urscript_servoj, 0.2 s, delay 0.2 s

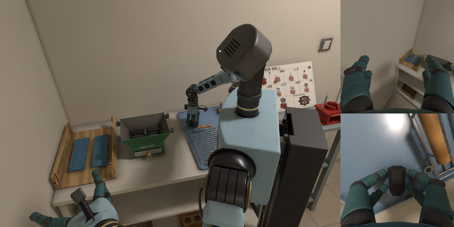R joints 67 86 -101 80 -85 56 85, 357 -572 27, 0 0 -100, 6 100 0, 43, tips 19 -29 131, 19 30 131, -19 29 131, -19 -30 131. L joints -1 42 68 132 -80 89 -97, 368 392 490, 88 -43 -21, -43 -90 6, 112, tips 19 66 131, 19 -66 131, -19 -66 131, -19 66 131. Torso joints 799. Base. Camera 52 622 897, 30 -79 -54, -95 -32 -6
servoj([1.1629, 1.5091, -1.7577, 1.3903, -1.4762, 0.9848, 1.4826]) # right
rq_move(157) # right
set_thumb([0.019, -0.029, 0.131]) # right
set_index([0.019, 0.030, 0.131]) # right
set_middle([-0.019, 0.029, 0.131]) # right
set_ring([-0.019, -0.030, 0.131]) # right
servoj([-0.0126, 0.7314, 1.1920, 2.2973, -1.4005, 1.5500, -1.6996]) # left
rq_move(0) # left
set_thumb([0.019, 0.066, 0.131]) # left
set_index([0.019, -0.066, 0.131]) # left
set_middle([-0.019, -0.066, 0.131]) # left
set_ring([-0.019, 0.066, 0.131]) # left
set_torso([0.799])
set_base([0.000, 0.000, 0.0000])

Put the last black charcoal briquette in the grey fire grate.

servoj([1.1590, 1.5055, -1.7596, 1.3884, -1.4761, 0.9777, 1.4836]) # right
rq_move(197) # right
set_thumb([0.019, -0.023, 0.131]) # right
set_index([0.019, 0.021, 0.130]) # right
set_middle([-0.019, 0.021, 0.130]) # right
set_ring([-0.019, -0.021, 0.130]) # right
